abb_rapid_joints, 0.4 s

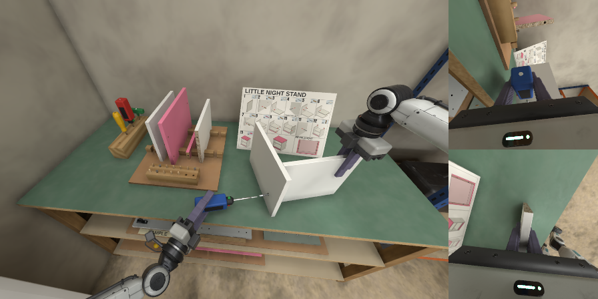R joints 75 47 -70 75 78 -96 101, 546 -340 148, -1 0 -100, -97 -26 1, 15. L joints -6 35 -51 103 78 33 34, 448 88 61, 92 -39 0, 0 0 100, 42. Torso joints 392. Base. Head 6 43. Camera 152 8 586, 72 7 -69, 10 -100 0
T_ROB_R: MoveAbsJ [74.5,46.7,-70.0,75.4,77.6,-95.8,101.3], vmax, fine, tool0;
T_ROB_R: g_MoveTo 14.8;
T_ROB_L: MoveAbsJ [-6.2,34.9,-50.7,103.2,77.6,33.5,33.9], vmax, fine, tool0;
T_ROB_L: g_MoveTo 41.6;
Set_torso [392.0];
Set_base [0.0,0.0,0.0];
Set_head [5.7,43.4];

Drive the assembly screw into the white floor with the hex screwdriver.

T_ROB_R: MoveAbsJ [74.5,46.7,-70.0,75.5,77.6,-95.8,101.4], vmax, fine, tool0;
T_ROB_R: g_MoveTo 0.0;
T_ROB_L: MoveAbsJ [-5.5,33.1,-51.1,101.5,77.2,33.8,34.1], vmax, fine, tool0;
T_ROB_L: g_MoveTo 31.6;
Set_base [0.0,-0.1,0.0];
